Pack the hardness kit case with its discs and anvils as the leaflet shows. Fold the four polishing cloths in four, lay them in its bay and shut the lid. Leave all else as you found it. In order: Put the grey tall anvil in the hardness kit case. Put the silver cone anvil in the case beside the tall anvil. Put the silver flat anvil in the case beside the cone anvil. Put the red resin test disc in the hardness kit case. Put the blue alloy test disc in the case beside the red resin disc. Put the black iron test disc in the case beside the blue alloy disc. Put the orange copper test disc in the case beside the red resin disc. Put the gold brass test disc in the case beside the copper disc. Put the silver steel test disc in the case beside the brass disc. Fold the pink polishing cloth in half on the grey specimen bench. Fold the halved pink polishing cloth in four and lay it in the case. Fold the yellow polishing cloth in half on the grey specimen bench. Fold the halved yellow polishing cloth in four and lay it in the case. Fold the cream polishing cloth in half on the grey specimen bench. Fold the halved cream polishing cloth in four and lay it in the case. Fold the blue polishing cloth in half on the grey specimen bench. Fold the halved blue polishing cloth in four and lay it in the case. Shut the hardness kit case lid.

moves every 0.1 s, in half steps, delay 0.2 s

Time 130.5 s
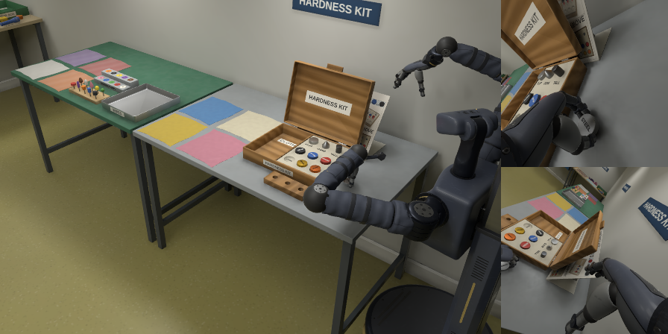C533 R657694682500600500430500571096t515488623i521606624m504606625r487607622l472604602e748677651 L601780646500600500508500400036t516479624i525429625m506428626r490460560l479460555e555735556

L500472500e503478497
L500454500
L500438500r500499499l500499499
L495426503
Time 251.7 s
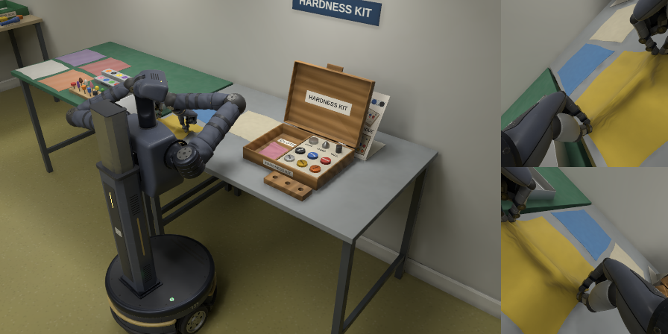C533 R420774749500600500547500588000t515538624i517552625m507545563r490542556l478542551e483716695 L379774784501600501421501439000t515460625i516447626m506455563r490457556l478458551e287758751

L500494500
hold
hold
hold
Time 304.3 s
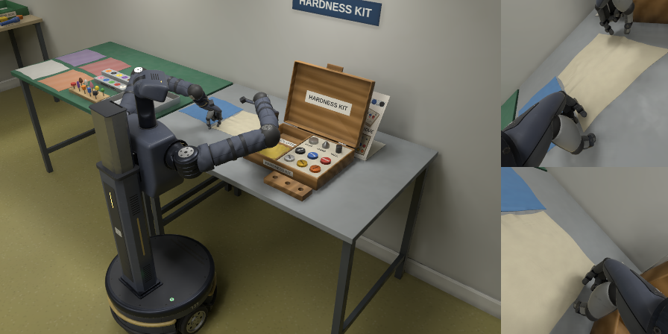C533 R518777758500600500541500591020t515522624i515572625m506543574r490540566l478539560e517732656 L451780768493600493426490433021t515478624i515428625m507456574r490460566l479461560e362722788

hold
R500500500500502500500 L500494500
R498498499 L501486502500498500500i499500500e501488496
R496498499502504501500 L506478508499496498500e497488497
R496496499501506502500 L511474513499496496500e497490497
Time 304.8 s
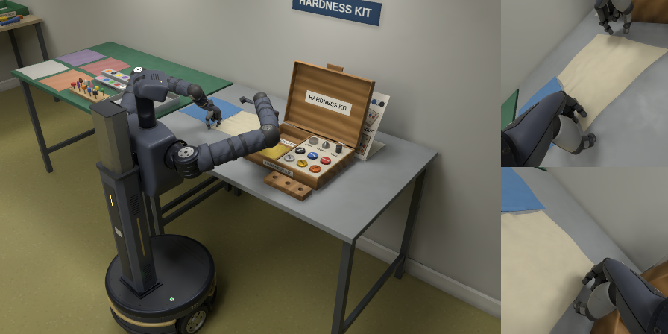C533 R518777758500600500542500591020t515522624i515572625m506543574r490540566l478539560e517732656 L451780767492599493426490433021t515478624i515428625m507456574r490460566l479461560e362722788

R496498499501506504500 L517478521500496494500
R494498500501508502500 L525486530498494491500
R492500498501510502500 L527494535497492489500
R492500500503508503500 L527496535497492489500
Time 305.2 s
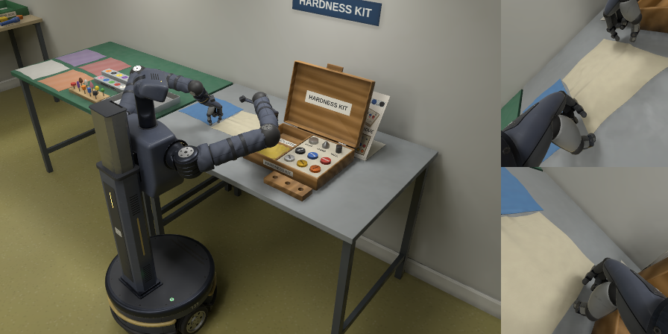C533 R517777758498600501545500589020t515522624i515572625m506543574r490540566l478539560e517732655 L453775770496600493428492431021t515478624i515428625m507456574r490460566l479461560e362720787

R494500500503508503500 L527496535497494489500
R494500498501508502500 L527498535498494491500
R492500498501508504500 L527500535498494491500
R492500500501508504500 L527500535497494489500e506506502
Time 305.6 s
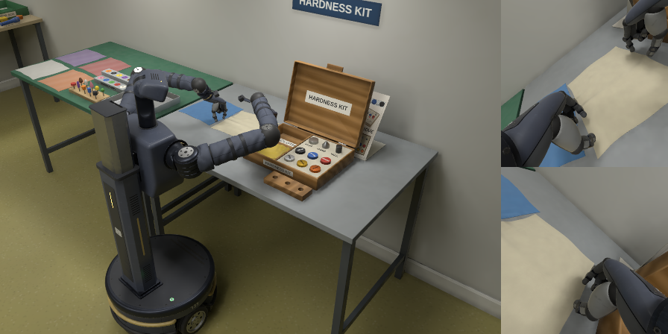C533 R515777758496600503551499586020t515522624i515572625m506543574r490540566l478539560e517732655 L460774778504599490431496428021t515478624i515428625m507456574r490460566l479461560e362723788

R494500500501508502500 L527502535497492489500
R494502500501508502500 L528504533499492489500
R496506499 L524514526500496494500
R496508499 L516522517
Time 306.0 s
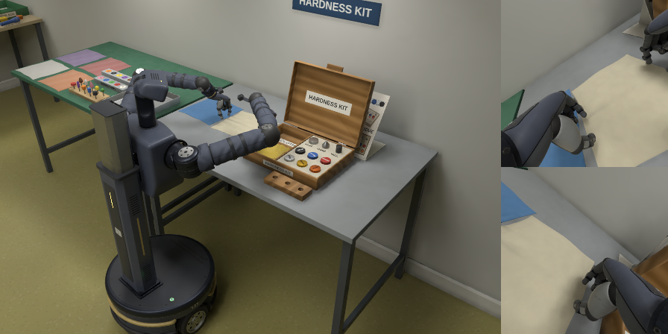C533 R514777758494600505556500583020t515522624i515572625m506543574r490540566l478539560e517731656 L466774786512599488435499424021t515478624i515428625m507456574r490460566l479461560e364725789

R498508499 L509522511
R498506499 L505516505
hold
hold
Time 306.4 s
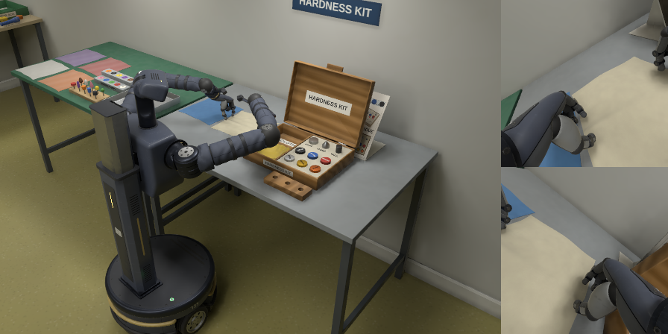C533 R513778758493600505558500581020t515522624i515572625m506543574r490540566l478539560e517732656 L470777790515598488436500423021t515478624i515428625m507456574r490460566l479461560e367727789

hold
L500500500
R500500500
R500502500 L500502500
R500504500 L498502499
R500506500 L498504499
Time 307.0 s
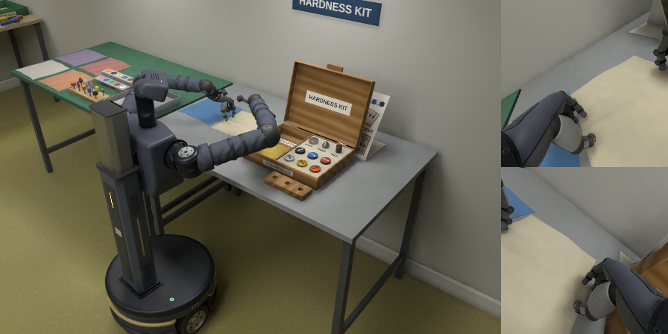C533 R513779758493600505558500581020t515522624i515572625m506543574r490540566l478539560e517732656 L470779790515598489436501423021t515478624i515428625m507456574r490460566l479461560e367728789

R500506500 L500506500
R500506500 L500508500
R500506500 L500508500
R500506500 L500506500
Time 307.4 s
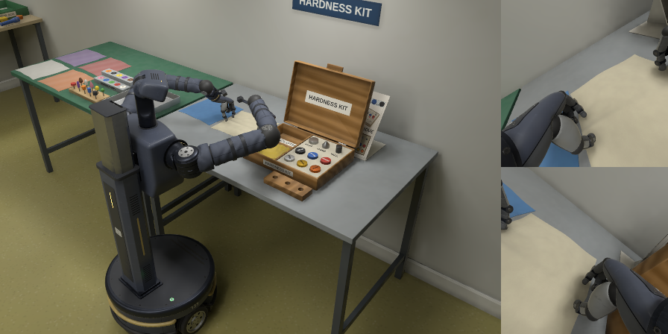C533 R513780758493600505558500581020t515522624i515572625m506543574r490540566l478539560e517733656 L470780790515598489436501423021t515478624i515428625m507456574r490460566l479461560e367729789

L500504500
hold
hold
Rt500509500i500491500 Lt500492500i500508500
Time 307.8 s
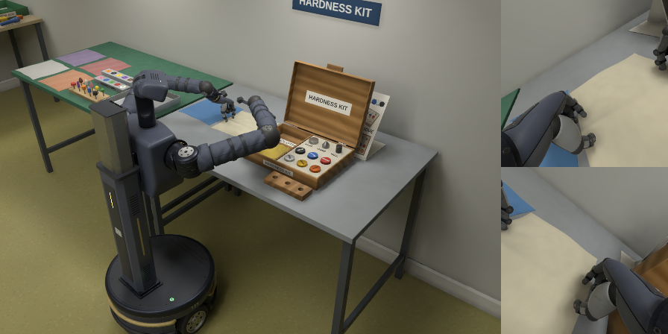C533 R513780758493600505558500581020t515523624i515572625m506543574r490540566l478539560e517733656 L470781790515598489436501423021t515478624i515428625m507456574r490460566l479461560e367729789

Rt501505499i501495499 Lt501496499i501504499
R500506500t501515496i502485496m500500498r500500497l501500498 Lt501485497i502514497m500500498r500500498l500500498
Rt502523492i503478492m500500497 Lt502477493i504522493m500500497r500500497
Rt502523492i503479492m500500497r500500497l501500497 Lt502477493i503522493m500500497r500500497l501500497
Rt501515495i502487495m500500497r500500497 Lt501485495m500500497r500500497l501499497
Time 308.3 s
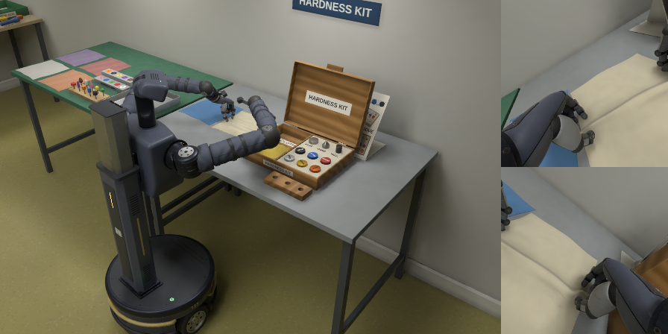C533 R513781758493600505558500581008t515530623i516563624m507543573r490540566l479539559e518733656 L470781790515598488436500423011t516471623i516435624m507456574r490460566l479461559e367729789

Rm500500497r500500497l501500497 Lt501486495i502513495m500500497r500500497
Rt502514495i503486495m500500497r500500497 Lt502485494m500500497r500500497l500500498
Rt502515494i503485494m500500497r500500497l500500498 Lt502485495m500500497r500500497l500500498
Rt502516494i503484493m500500497r500501497l500500498 Lt502484494i503516494m500500497l500500498
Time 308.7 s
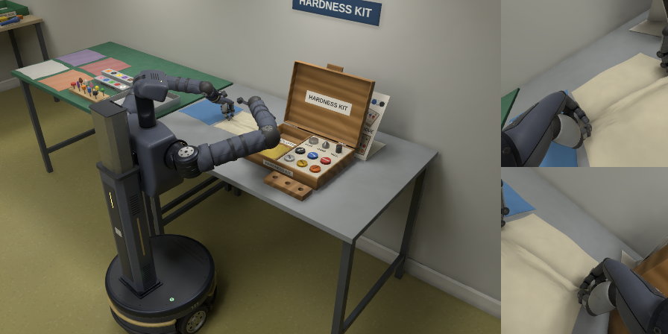C533 R513781758493600505558500581000t516540621i517555622m507543569r490540561l479539555e518733656 L470781790515598489436501423000t516460622i517446622m507456569r490460561l479460555e367729789

Ri501483493m500500497l500500498 Lt502483493i503517493m500500497r500499497l500499498
R500500500m500500497r500501498l500501498 Lt501482493i502518492m500500497l500499498
Rt502517493i503482492m500501498r500501498 Lt500481492i499518491m500500497
Rt502518493l500501499 Lm500499498r500499499l500499499
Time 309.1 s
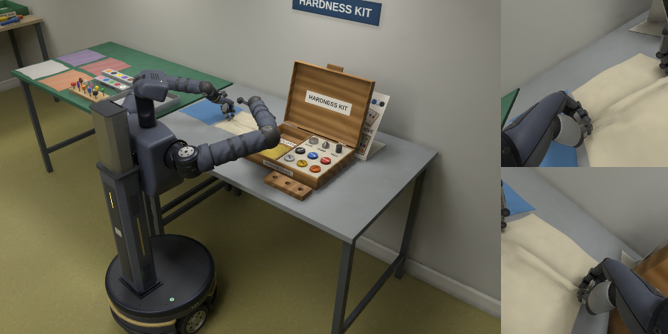C533 R513781758493600505558500581000t516541622i517555623m507543565r490540558l479539553e518733656 L470781790515598489436501423000t518460622i521446624m507456566r490460558l479460553e367729789

Rm500501499r500501499l500501499 Li504519491
Ri503482492r499502499l500501499 Lr499499499
R500500500t502518492i503481492 L500500500r499499499
R500498500l500501500 L500498500r500498499
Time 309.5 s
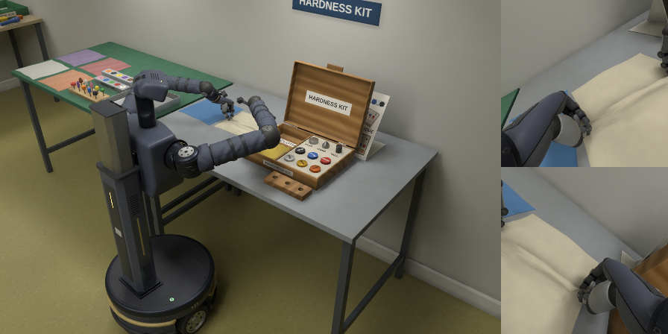C533 R513781758493600505558500581000t516541622i517555623m507545563r490542556l478541551e518733656 L470781790515598489436501423000t515460622i517446623m507455563r490458557l478458551e367729789

R500494500t503517493 L500494500
R500490500 L500490500
R500486500t504517493i496484492 L500488500
R500486500 L500486500
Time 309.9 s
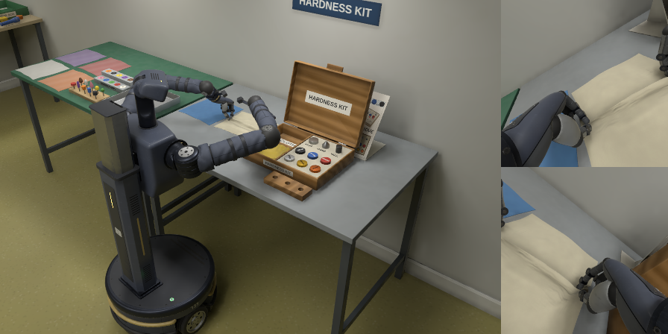C533 R513780758493600505558500581000t513543621i524552623m507545563r490543556l478542551e518733656 L470780790515598488436501423000t515460622i517446624m507455563r490457556l478458551e367729789

R500486500 L500484500
R501486498t506517493i499481491 L500484500
R501486498e498490499 L500486500
R500486500t507518493e499488498 L498486499e499488496
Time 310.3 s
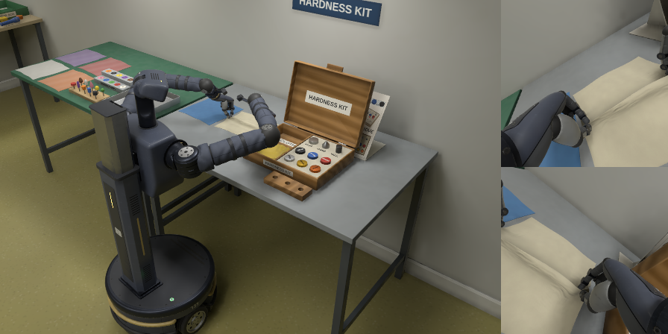C533 R513777758493600505558500581000t511543621i520553624m507545563r490543556l478542551e517732656 L470777790515598489436501423000t515460622i517446624m507455563r490457556l478458551e367728789

R500486500e498490499 L498486499
R500484500t507519492i502480490 L500484500
R500486500 L500486500
R500488500 L500488500
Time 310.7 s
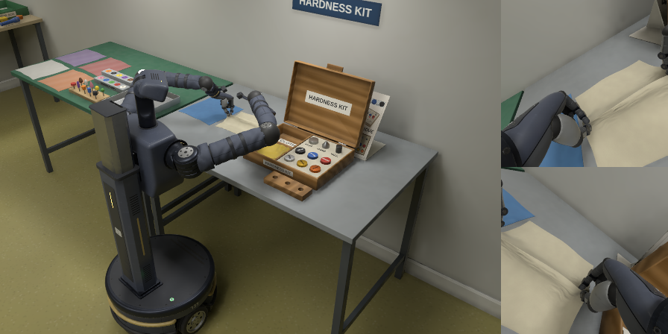C533 R513774758493600505558500581000t510543622i518553624m507545563r490543556l478542551e517730656 L470774790515598489436501423000t515460622i517446624m507455563r490457556l478458551e367726789

R501490498 L500490500
R501492498 L500492500
L500494500
R500498500
